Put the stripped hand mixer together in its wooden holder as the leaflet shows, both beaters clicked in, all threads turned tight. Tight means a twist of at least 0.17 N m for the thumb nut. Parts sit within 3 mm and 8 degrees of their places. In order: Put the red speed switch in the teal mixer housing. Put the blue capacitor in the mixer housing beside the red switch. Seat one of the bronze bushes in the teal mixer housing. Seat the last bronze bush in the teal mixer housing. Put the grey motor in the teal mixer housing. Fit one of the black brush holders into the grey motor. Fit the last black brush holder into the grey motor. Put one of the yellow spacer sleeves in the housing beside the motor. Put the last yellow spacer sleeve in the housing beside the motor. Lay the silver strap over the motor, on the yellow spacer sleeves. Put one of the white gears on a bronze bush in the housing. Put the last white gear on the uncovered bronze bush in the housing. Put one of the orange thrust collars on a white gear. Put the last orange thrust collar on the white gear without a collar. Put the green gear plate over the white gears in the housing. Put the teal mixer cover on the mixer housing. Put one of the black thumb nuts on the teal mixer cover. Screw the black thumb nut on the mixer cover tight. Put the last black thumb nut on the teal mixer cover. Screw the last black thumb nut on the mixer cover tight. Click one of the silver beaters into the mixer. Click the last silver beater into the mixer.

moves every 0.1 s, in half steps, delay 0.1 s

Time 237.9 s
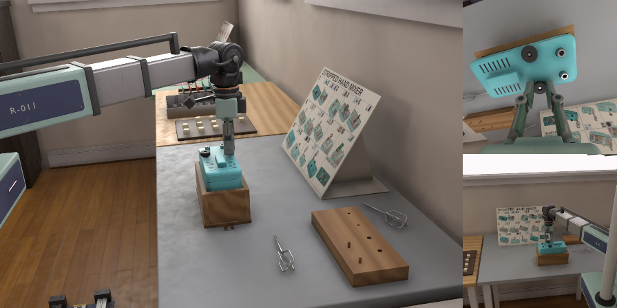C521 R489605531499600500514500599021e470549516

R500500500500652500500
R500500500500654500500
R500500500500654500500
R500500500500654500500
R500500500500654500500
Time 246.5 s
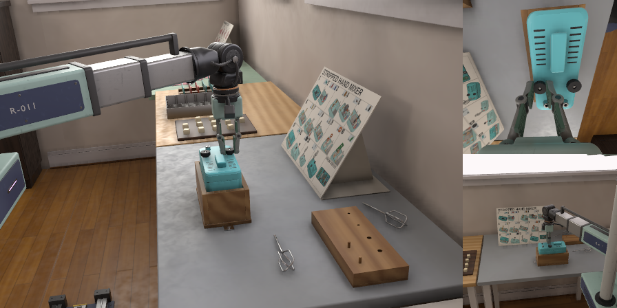C521 R489605531500600500401500483021e470549516

hold
hold
R500500500500498500510
hold
hold
hold
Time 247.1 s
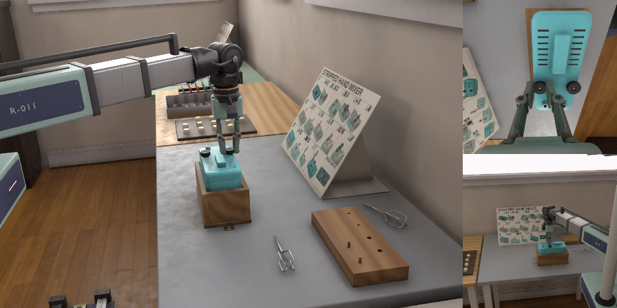C521 R489605531500600500402500481023e470549516

R500498500
R500484500
R502468494502500500500
R514444465508500502500
R531430429516502503500
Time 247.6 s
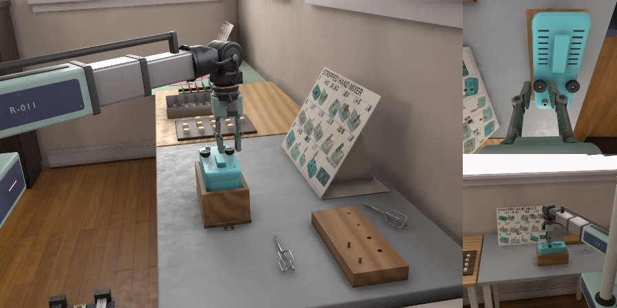C521 R490603531500600500402500480032e470548516

R549440390526502507500
R558464367532504507487
R563494355538504508500
R563514353540504508500
R563532355542504508500
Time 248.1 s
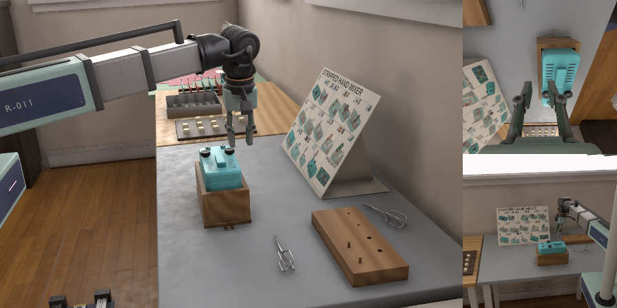C521 R498594510497598517402500482022e478541490

R562548359544504506500
R560568365544504506500
R556584373542506506500
R549602390540504506500
R540614408536504506500
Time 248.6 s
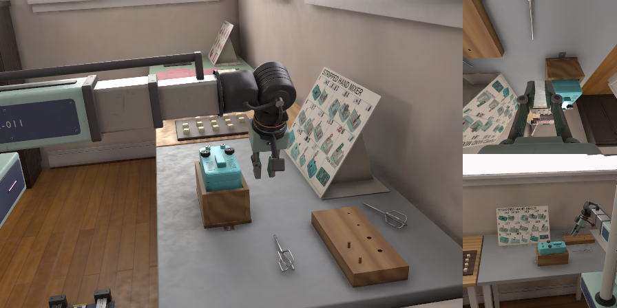C521 R511606480492587549401500485019e492559446

R529618433530504505500
R520614453522504503500
R511594473514502501500
R505572488508502500500
R502546496504500500500
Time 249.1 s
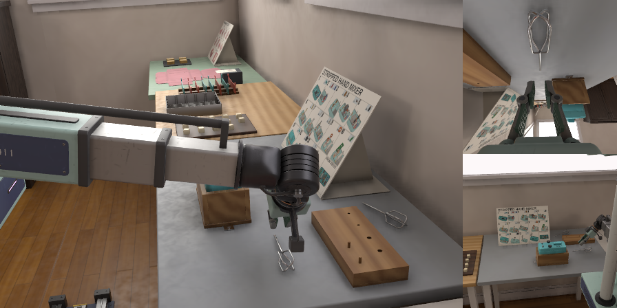C521 R516627468492576565401500487019e497579432

R500526500
R500512500
hold
hold
hold
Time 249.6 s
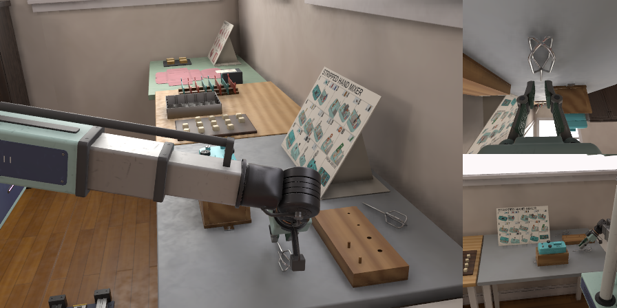C521 R517633468492575566401500487019e497585431

R496500498500502500500
R494498498
hold
R498500498500502502500
hold
R500500500
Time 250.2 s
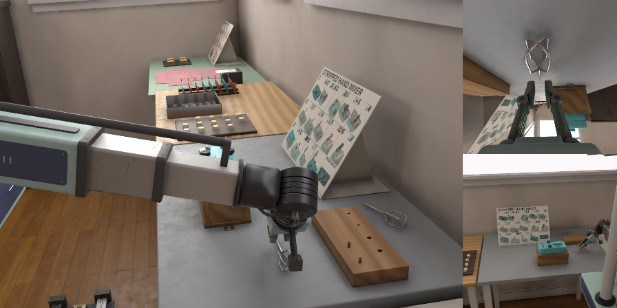C521 R516633468492575566401500488019e496585430

hold
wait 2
R500508500
R500516500
R500526498
R500532498
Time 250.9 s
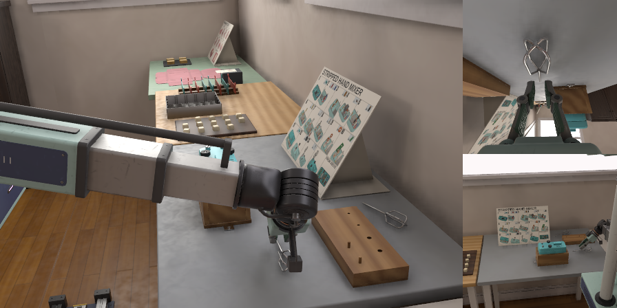C521 R516633468492575566401499489019e496586430

R500528498
R500522500
hold
hold
hold
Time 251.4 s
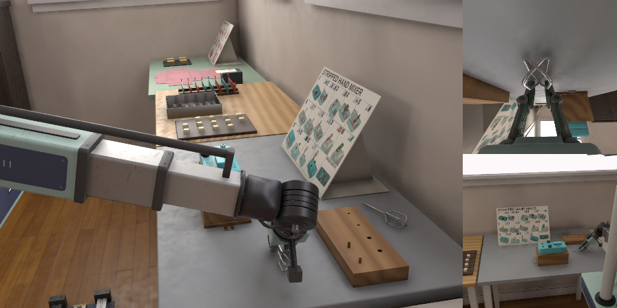C521 R516638467492575566401499489019e496590430

R500502500500500500481
hold
hold
hold
R500498500
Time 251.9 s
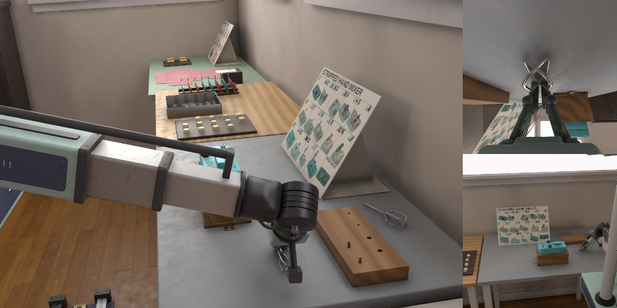C521 R516639467492575566401500489004e496590430

R500486500
R500466502498498498500
R496428506490492496500
R493392514478486495500
R485368529464478494500
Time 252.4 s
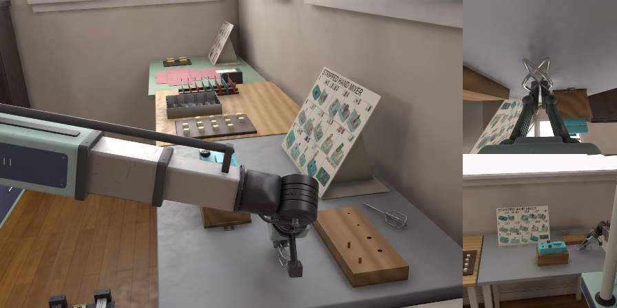C521 R516634468492575565401500487004e496586431

R476362547456474490500
R467370566447470486500
R460380582443466483500
R454394596439464479500
R451404606437460473500
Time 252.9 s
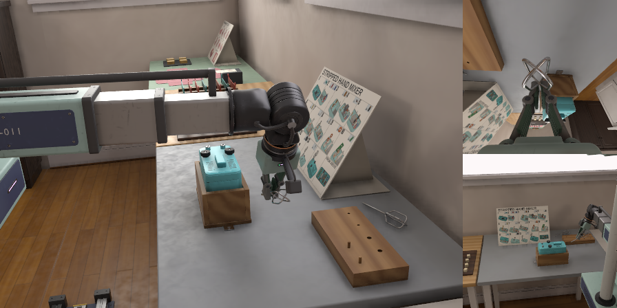C521 R510606479489594533406500467004e491550460

R449416614437460469500
R445426621438460465500
R446436625440460461500
R444446629444460458500
R442454633446460456500
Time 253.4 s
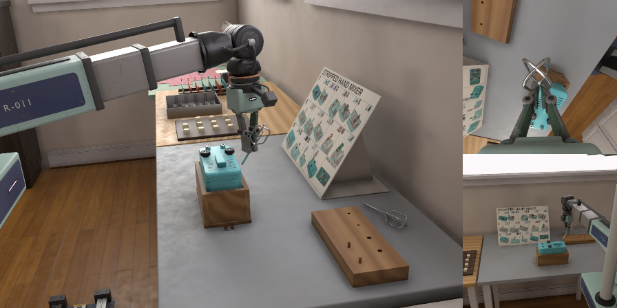C521 R500590503509599488419500442004e471537501

R442462637452462456500
R442472637458464456500
R442482635464468460500
R447496623470474465500
R455510606479480473500
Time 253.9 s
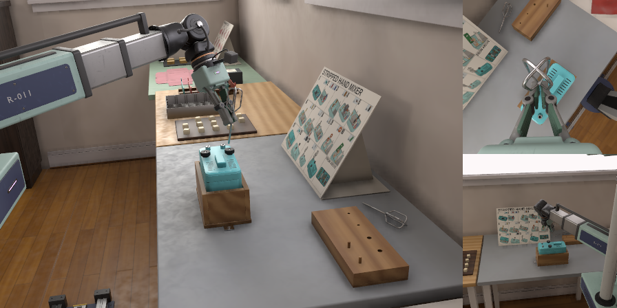C521 R489584527540585466434500424004e450538529

R467522578485486481500
R478530549491490486500
R489528525
R496520508
hold
